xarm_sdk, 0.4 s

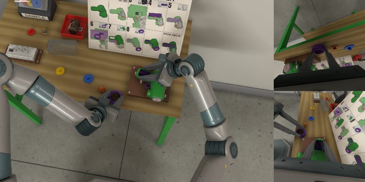R 695 -79 80, 12 63 -77, 98 -20 -1, 41. L 589 29 29, 69 -17 -71, 25 97 0, 49. Base. Camera 210 -124 1150, 35 6 -94, 18 -98 1
right.set_servo_cartesian([695.4, -79.0, 80.0, -179.6, -39.9, 78.2])
right.set_gripper_position(273)
left.set_servo_cartesian([589.5, 29.4, 29.3, -179.9, 45.1, 165.9])
left.set_gripper_position(328)
base.move(0.0, 0.0, 0.0)

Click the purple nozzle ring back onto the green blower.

right.set_servo_cartesian([695.3, -78.6, 78.0, -179.6, -39.9, 78.2])
right.set_gripper_position(208)
left.set_servo_cartesian([581.6, 13.8, 61.1, -164.4, 43.5, 188.5])
left.set_gripper_position(262)
base.move(-0.1, 0.0, 0.0)
